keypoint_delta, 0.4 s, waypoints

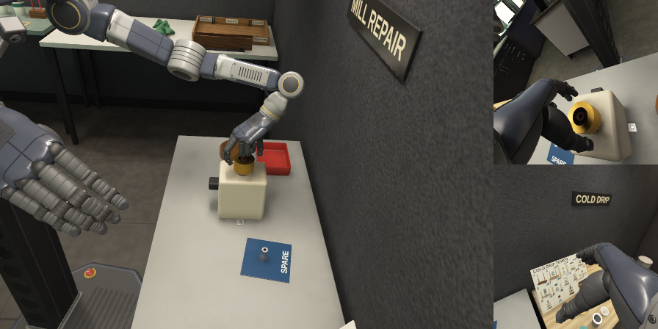R -158 298 330, 60 78 16, 58 -28 -77, 96, tips 15 -12 123, 21 106 124, 4 106 125, -13 107 122, -28 104 102. L 35 594 832, 0 100 0, 90 0 44, 83, tips 15 3 124, 24 -96 126, 6 -95 126, -10 -40 66, -21 -39 60. Base. Camera 800, 4 60 80, 100 -7 0

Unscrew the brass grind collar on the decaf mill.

R500500500500500500500500500 L500523501490499495510499505t500494501i500503500m500502500r500500499l500500499 B500500500
